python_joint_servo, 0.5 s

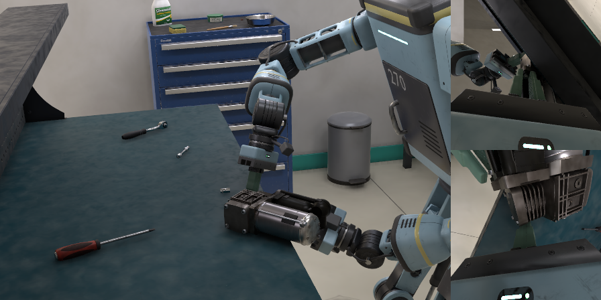R joints 85 32 -93 106 -129 61 -54, 472 -53 38, 31 29 -91, 62 66 42, 0. L joints 7 3 -36 78 11 47 9, 381 -2 7, 83 -40 38, 54 75 -39, 14. Torso joints 467. Base. Camera 712 1391 697, -12 -93 -34, -99 14 -5
right.servo_j([1.488, 0.553, -1.629, 1.856, -2.254, 1.059, -0.947])
right.gripper.move(0.000)
left.servo_j([0.117, 0.053, -0.636, 1.369, 0.190, 0.813, 0.160])
left.gripper.move(0.014)
torso.move(0.467)
base.move(0.000, 0.000, 0.000)

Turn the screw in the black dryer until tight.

right.servo_j([1.488, 0.552, -1.630, 1.858, -2.256, 1.060, -0.944])
left.servo_j([0.159, 0.108, -0.734, 1.376, 0.350, 0.831, 0.562])
left.gripper.move(0.000)
